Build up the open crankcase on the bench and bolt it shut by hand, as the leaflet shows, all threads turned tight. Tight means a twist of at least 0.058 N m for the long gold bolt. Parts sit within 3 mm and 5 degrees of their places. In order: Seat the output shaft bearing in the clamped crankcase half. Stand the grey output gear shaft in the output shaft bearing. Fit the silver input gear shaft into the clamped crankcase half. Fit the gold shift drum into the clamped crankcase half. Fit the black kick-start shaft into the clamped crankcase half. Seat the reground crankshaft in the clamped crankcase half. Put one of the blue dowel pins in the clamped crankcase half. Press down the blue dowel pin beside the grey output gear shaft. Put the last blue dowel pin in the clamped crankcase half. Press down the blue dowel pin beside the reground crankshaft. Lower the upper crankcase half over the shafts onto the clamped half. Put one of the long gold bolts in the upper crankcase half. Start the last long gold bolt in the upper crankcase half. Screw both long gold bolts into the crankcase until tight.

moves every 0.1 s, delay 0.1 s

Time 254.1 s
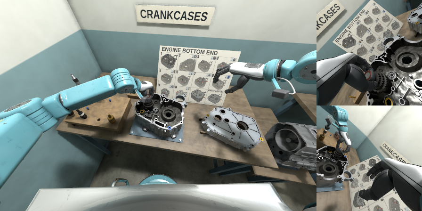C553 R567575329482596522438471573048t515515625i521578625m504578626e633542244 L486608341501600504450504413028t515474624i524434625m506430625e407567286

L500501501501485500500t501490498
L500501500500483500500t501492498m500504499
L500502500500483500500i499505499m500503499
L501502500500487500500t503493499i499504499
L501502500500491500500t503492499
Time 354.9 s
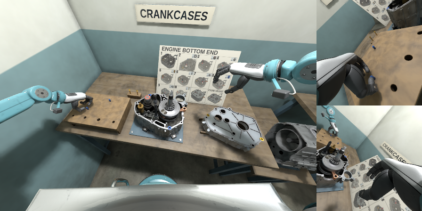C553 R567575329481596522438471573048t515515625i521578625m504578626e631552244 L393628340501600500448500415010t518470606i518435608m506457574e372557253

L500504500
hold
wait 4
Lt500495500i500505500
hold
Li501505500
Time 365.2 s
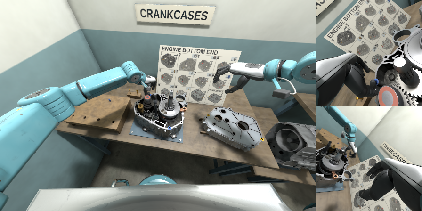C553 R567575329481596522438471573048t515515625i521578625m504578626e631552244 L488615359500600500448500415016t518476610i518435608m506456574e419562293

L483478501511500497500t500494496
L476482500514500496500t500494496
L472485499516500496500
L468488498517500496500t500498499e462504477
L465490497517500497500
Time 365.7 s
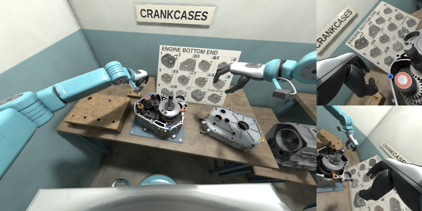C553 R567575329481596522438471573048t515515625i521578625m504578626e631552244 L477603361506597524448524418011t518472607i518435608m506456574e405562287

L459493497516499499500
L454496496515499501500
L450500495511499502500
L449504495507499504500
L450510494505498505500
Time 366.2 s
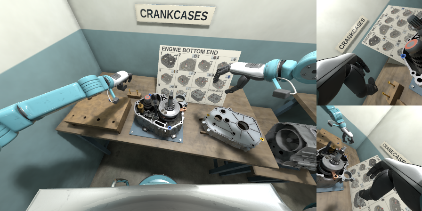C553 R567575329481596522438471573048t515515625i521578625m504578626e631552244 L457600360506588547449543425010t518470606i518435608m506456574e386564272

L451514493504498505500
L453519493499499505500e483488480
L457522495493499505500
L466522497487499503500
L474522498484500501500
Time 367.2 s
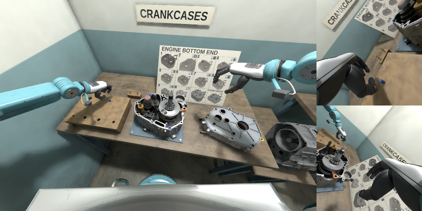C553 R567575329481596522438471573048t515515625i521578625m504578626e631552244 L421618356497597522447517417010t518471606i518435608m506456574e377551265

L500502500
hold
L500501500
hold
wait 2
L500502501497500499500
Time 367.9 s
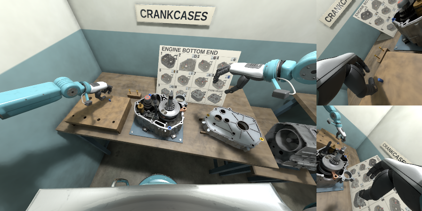C553 R567575329481596522438471573048t515515625i521578625m504578626e631552244 L421619356497598520447516417010t518471606i518435608m506456574e378551267

L500505501494500499500
L501508502490500499500
L501511502488500498500
L501514502489500498500
L501518501492500499500
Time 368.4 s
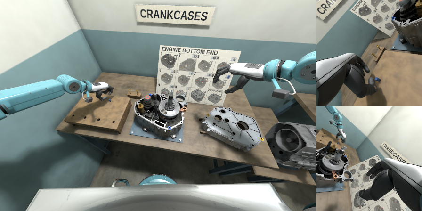C553 R567575329481596522438471573048t515515625i521578625m504578626e631552244 L422622356499600507447506415010t518471606i518435608m506456574e381552271

L501517500
L500514500
L499508500
L500504500
hold
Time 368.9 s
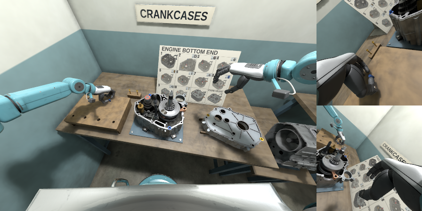C553 R567575329481596522438471573048t515515625i521578625m504578626e631552244 L422629356500600500447500415010t518471606i518435608m506456574e385555274

hold
L500500500
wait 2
Lt500496500i500505500
hold
Li501505500
Lt500498500i501505500
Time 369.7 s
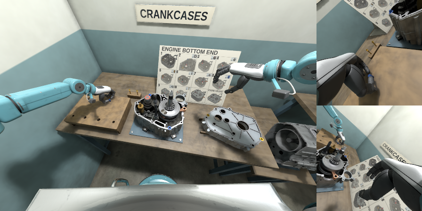C553 R567575329481596522438471573048t515515625i521578625m504578626e631552244 L422630356500600500447500415006t518468607i518438608m506456574e385556274

Lt500498500i501505500
Lt500498500i500505500
hold
Lt500500499i500502499
Lt501498498i501503498m500500497
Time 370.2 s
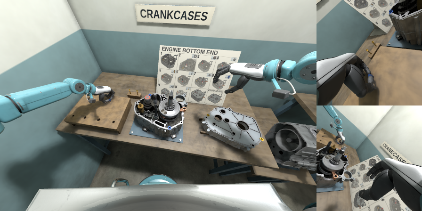C553 R567575329481596522438471573048t515515625i521578625m504578626e631552244 L422630356500600500447500415001t517466607i518444609m506456574e385556274

hold
L500498500t501496498i501504498m500500497
L500493500m500500497e498493501
L503484498t500496499i500504498m500500497
L507476494m500500497
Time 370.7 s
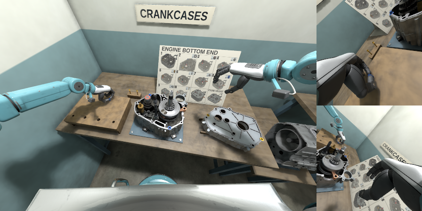C553 R567575329481596522438471573048t515515625i521578625m504578626e631552244 L422627356500600500447500415000t518465606i519445608m507456570e384554274

L513469487m500500497
L521465480i501505498m500500497
L527465475499501500500m500500497
L531468472499502500500
L533471470m500499498
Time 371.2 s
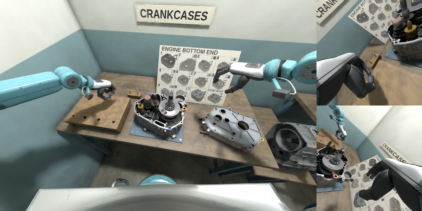C553 R567575329481596522438471573048t515515625i521578625m504578626e631552244 L432611347500600500447500415000t518465606i519445608m507456565e379546270

L535474469500503499500
L536476469500504499500e499489500
L537477469499504500500
L539480469499503500500
L540482470500504500500
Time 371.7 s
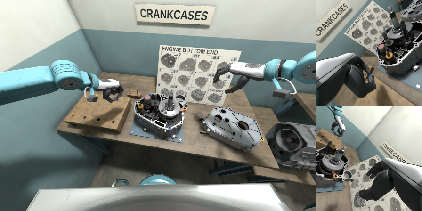C553 R567574329481596522438471573048t515515625i521578625m504578626e631552244 L449598332500600500443500418000t518465606i519445608m507455564e377540268

L541485470500504500500
L542486471499504500500
L543489471499504500500
L545492473500504499500e526496526
L546497474500504499500
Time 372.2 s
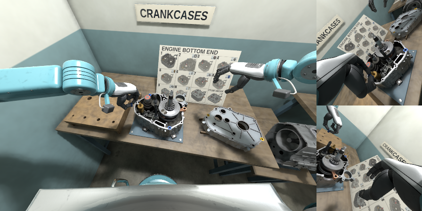C553 R567574329481596522438471573048t515515625i521578625m504578626e631552244 L473590314500600500437500423000t518465606i519445608m507455564e385539277

L547501476499505500500
L548507479499504500500
L548513484500503500500
L546520488e547514522
L543528492500501499500e545518516
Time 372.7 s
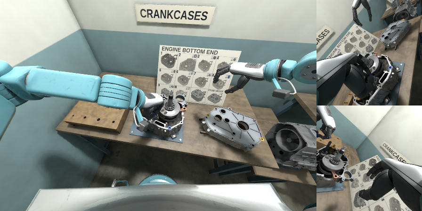C553 R567575329481596522438471573048t515515625i521578625m504578626e631552244 L498593303500600500432500427000t518465606i519445608m507455564e405541292

L537534496500501499500
L528538499
L517534501
L508524501
L503514500
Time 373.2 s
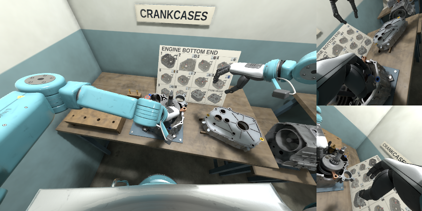C553 R567575329481596522438471573048t515515625i521578625m504578626e631552244 L513611302500600500431500427000t518465606i519445608m507455564e423553297

L501507500
hold
hold
hold
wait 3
L499501500502500499500
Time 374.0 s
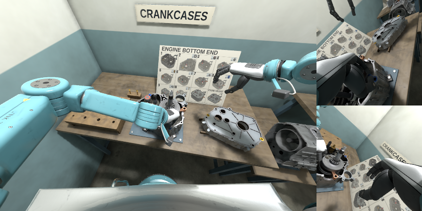C553 R567575329481596522438471573048t515515625i521578625m504578626e631552244 L514613302501600500431500428000t518465606i519445608m507455564e424556296

L499502501503500498500
L499505500503500498500
L499507500
L500508500
L500507501
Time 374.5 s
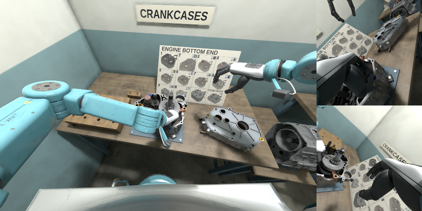C553 R567575329481596522438471573048t515515625i521578625m504578626e631552244 L513616302503600504431505428000t518465606i519445608m507455564e423558295

L500506500
L500505500
L500504500
hold
hold
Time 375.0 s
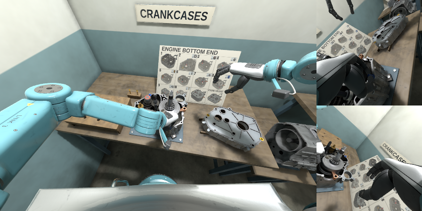C553 R567575329481596522438471573048t515515625i521578625m504578626e631552244 L513618303503600504431505428000t518465606i519445608m507455564e423560295

hold
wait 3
L500501499502500500500
L500500499504500500500e502499501
L500500499505500501500
L500500499505500501500
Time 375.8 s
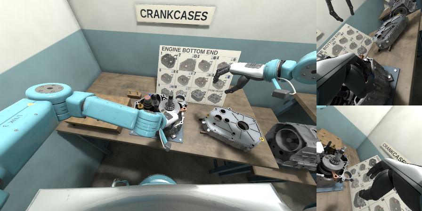C553 R567575329481596522438471573048t515515625i521578625m504578626e631552244 L513618303503600507431507428000t518465606i519445608m507455564e423560295

L500501499
L500502500
L500503500
hold
L500503500
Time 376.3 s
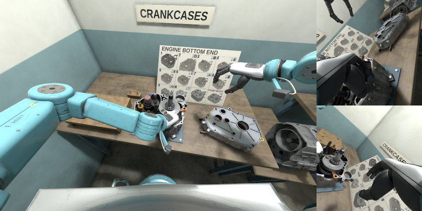C553 R567575329481596522438471573048t515515625i521578625m504578626e631552244 L513618303502599511431510428000t518465606i519445608m507455564e424560295

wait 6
Lt500498499i500503498
Lt501500500i500501500
Lt500501500i500499500
Lt500502500i500498500
Lt500503500i500497500
Lt500504500i500497500
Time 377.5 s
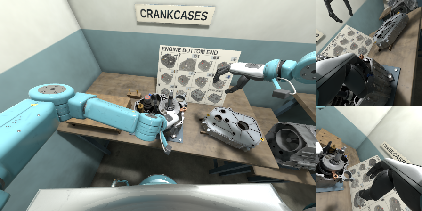C553 R567575329481596522438471573048t515515625i521578625m504578626e631552244 L513618302502599511431509428002t518467606i519444608m507455564e424561295

Lt500504500i499493500m500501504
Lt500502500m500500506
Lt500499500m500500506
Lt500499500m500500506
L500498500499500501500m500501505
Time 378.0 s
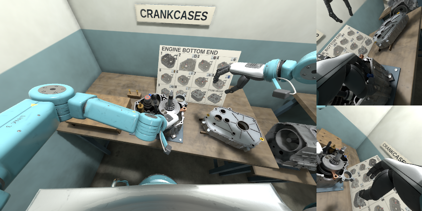C553 R567575329481596522438471573048t515515625i521578625m504578626e631552244 L513618303502599511431509428009t518470606i518436608m507456570e424561295

L500493501496500501500
L501488502494500501500
L503485505492500501500
L506490505493500501500
L508499506
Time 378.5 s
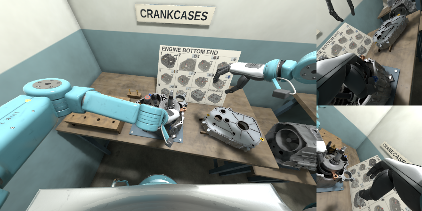C553 R567575329481596522438471573048t515515625i521578625m504578626e631552244 L514614304501600502431502428009t518470606i518436608m507457574e424557296

L506506504
L502509501
L499509499
L498509499
L498511499
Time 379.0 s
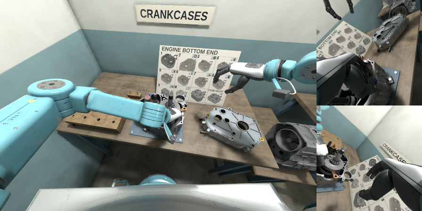C553 R567575329481596522438471573048t515515625i521578625m504578626e631552244 L516616305500600500431500428008t518469605i518436608m507457574e426557296

L497512499t500501502
L497511499t500502503
hold
Lt500503505
hold
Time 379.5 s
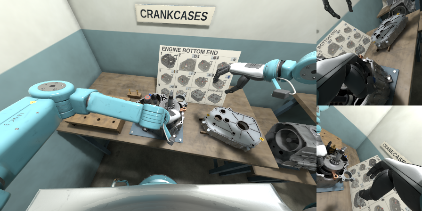C553 R567575329481596522438471573048t515515625i521578625m504578626e631552245 L516617304500600500431500428007t517468603i518436608m507457574e426559296

Lt501504506
Lt501505506
Lt501505507
Lt501506507
hold
Lt501507506
Lt501507506
hold
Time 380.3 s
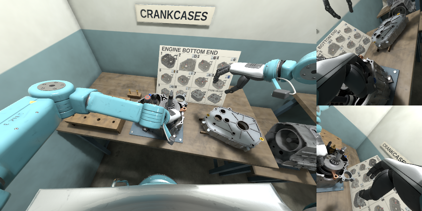C553 R567575329481596522438471573048t515515625i521578625m504578626e631552245 L516617304501600500431500428007t518468605i518436608m507457574e426558296

R500498501 L498508499t501508507e498509495
R500491500e499496500 L498501499e496521486
R500482500e497491500 L498492499e495527477
R500476499e497487500 L498483499t500508504e497524473
R500475500e496486501 L499477500t500501499e500517473
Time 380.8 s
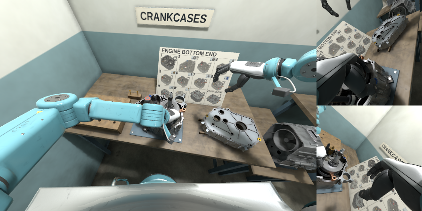C553 R567574330481596522439471573048t515515625i521578625m504578626e631555246 L515619305500600499431500428013t518474612i518436608m507457574e425569293

R500480500e496487501 L500479500t499496495e503512474
R500486501e496489500 L500486501t499494495e505511474
R500495501 Le506515479
hold
hold
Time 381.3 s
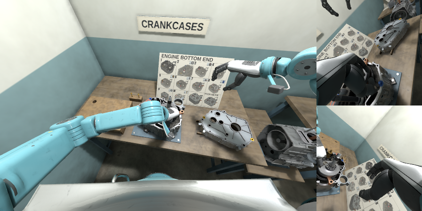C553 R567575333481596522438471573048t515515625i521578625m504578626e629558249 L515620308500600500431500428009t517470607i518436608m507457574e426585283

hold
hold
L500500499
hold
hold
hold
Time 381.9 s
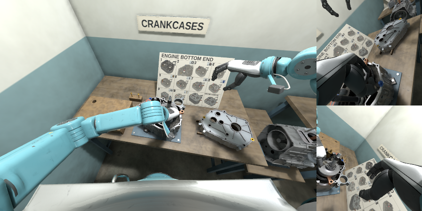C553 R566575333481596522438471573048t515515625i521578625m504578626e629558249 L515620308500600500431500428009t517470607i518436608m507457574e426586282

hold
B500499499
B496492489
B490481471
B485470455
B482465448
B483467451
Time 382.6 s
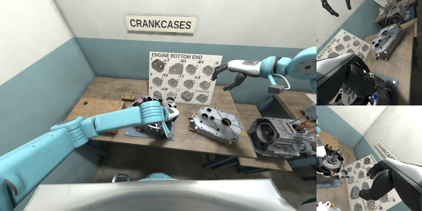C553 R567575333481596522438471573048t515515625i521578625m504578626e629558249 L515620308500600500431500428009t517470607i518436608m507457574e427586282

B487475463
B494488481
hold
hold
hold
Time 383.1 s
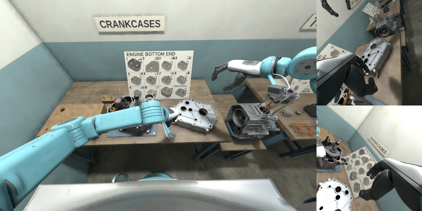C553 R566575333480596522439470573048t515515625i521578625m504578626e628558249 L515620308500600500431500428009t517470607i518436608m507457574e426586282

R502500499
hold
hold
hold
hold
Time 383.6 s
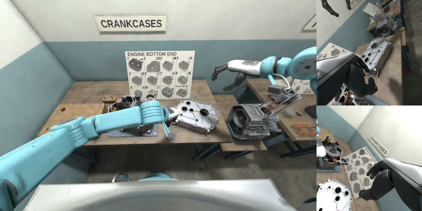C553 R567575333481596522438471573048t515515625i521578625m504578626e629558249 L515620308500600500431500428009t517470607i518436608m507457574e427586282

hold
hold
hold
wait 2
R504505501498502501500t500501500i500499500m500499500 L501501503500497499500t500502500i500498500
R508511502496505501500 L502502507500494498500t499508500i499493500
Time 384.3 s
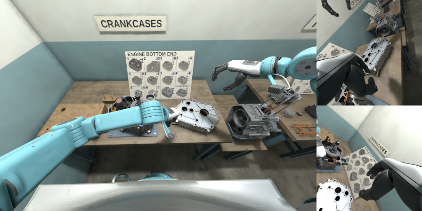C553 R567575333481596522438471573048t515515625i521578625m504578626e629558249 L515620308500600500431500428009t517470607i518436608m507457574e426586282

R512518503494509502500 L504503511499489497500t499513500i499488499
R515523504492513503500 L505504514499485496500t498511500
R516524504491515504500 L505504514499483495500t499506500
R516523504490515504500 L504505513500483495500t500502500i499498500
R515522504490515504500 L504504513500483495500
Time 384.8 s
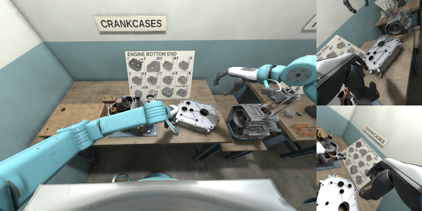C553 R573584335479597514454478586046t515516625i521577625m504578626e629558246 L517621314506600499448502415027t516482607i517424607m507457574e430589280

R514520504490515504500 L503504512500483495500
R513519504490515503500 L503504511499482495500
R512518504490515503500 L503505510499482494500
R511517503490515504500 L503505510500482494500
R511516503490514504500 L503505509500483495500e512505495
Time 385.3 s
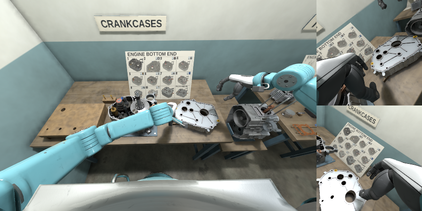C553 R580595336475597502481493598046t515516625i521577625m504578626e628561247 L519624320516599501478505403028t516483607i516424607m507457574e437593276

R510514503490514503500 L503504509500483495500e513503496
R510513503490515503500 L502506509499482495500
R509513503491515504500 L502506508499482495500
R509514503490515504500 L503507507499483495500
R508512503490515503500 L503508507500483495500e513500498
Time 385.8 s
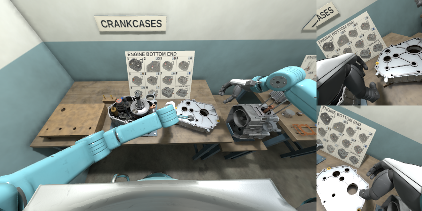C553 R585602337468594493505509599046t515516625i521577625m504578626e627564249 L521626325524597506508504400028t516483607i516424607m507457574e444596273

R508511503490515503500 L503509508500483495500e511496504
R507511502490515504500 L502510508499484495500e510494506
R507511502490515504500 L503512508499485496500e510494505
R507510502491515503500 L502512506500489497500e508495504
R507510502491514503500 L502511504500494498500e504497503
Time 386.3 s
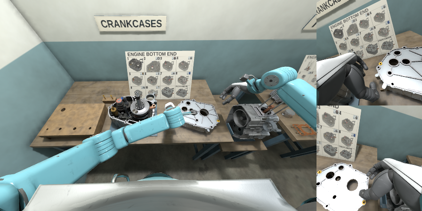C553 R589608338457589486533530590046t515516625i521577625m504578626e624567254 L523632329530595513540500408028t516483607i516424607m507457574e450594274

R506510502490514504500 L501508503e501497504
R506510502490515504500 Le499496504
R506510503490515504500 L500501501
R506509502490515503500
R506510502490515503500
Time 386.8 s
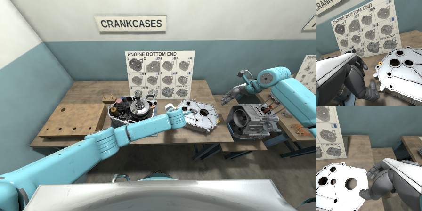C553 R592614340447583484552548571046t515516625i521577625m504578626e620570258 L523635331531594515545499411028t516483607i516424607m507457574e451593275

R506510502490515504500
R505511502490514504500
R505510502490514503500
R505511502490515503500
R506512503490515504500
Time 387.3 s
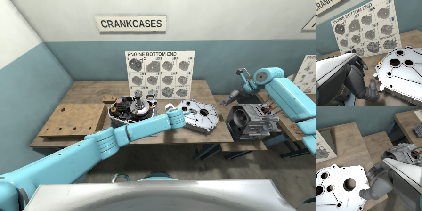C553 R594619341437576484564563545046t515516625i521577625m504578626e616572264 L523635331531594515545499411028t516483607i516424607m507457574e451593275

R506514503490515504500
R506516503491515503500
R507522503491514503500
R507526504492512503500
R505523503495507502500
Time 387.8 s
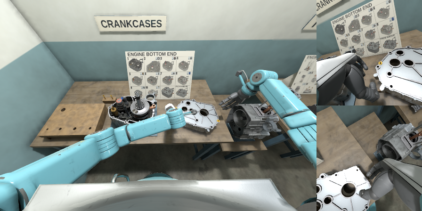C553 R597626342429569489567572518046t515516625i521577625m504578626e610573270 L523635331531594515545499411028t516483607i516424607m507457574e451593275

R502517502
R501510500
R501505500
R501502500
hold
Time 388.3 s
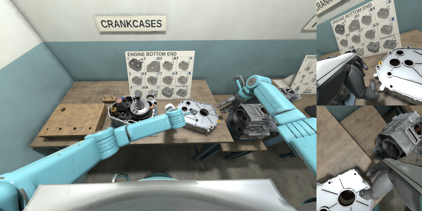C553 R599635343426567492566575507046t515516625i521577625m504578626e607575273 L523635331531594515545499411028t516483607i516424607m507457574e451593275

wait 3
Lt500501501i500499502
Lt502505508i499493510
Lt502514515i498482516
Lt500523515i499477513
Lt499522508i501483506
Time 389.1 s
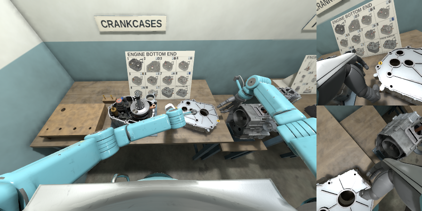C553 R599635343426567492566574507046t515516625i521577625m504578626e607575273 L523635331531594515545499411044t518492619i514409622m507457574e451593275

Lt498515502i501489501
Lt498508499
hold
hold
R499507500 Lt500490501i500505501
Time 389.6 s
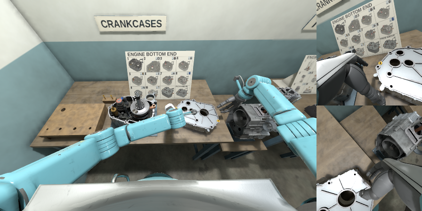C553 R599635343426567492566574507046t515516625i521577625m504578626e607575273 L523635331531594515545499411072t515512623i515395624m507457574e451593275

R499515500 Lt500484501i500510501
R498521499 Lt500485501i500513501
R496522499 Lt500488500
R493519500 Lt500494500i500509499
R490513500 Lt500494500i500502500
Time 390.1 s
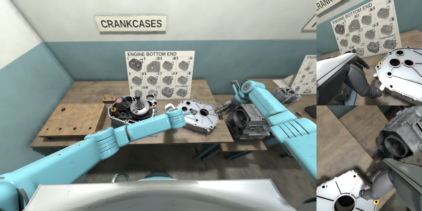C553 R598644343426567491566575507046t515516625i521577625m504578626e604577274 L523635331531594515545499411046t515494624i515410626m507457574e451593275

R487508500 Lt500491500i500506500m500500497
R487505499 L500501500t500499500i500501500m500500501
R488503500 L503508501t500502500i500502500e501497504
R490501500 L505516502e504494506
R493500500 L506519504e506493506
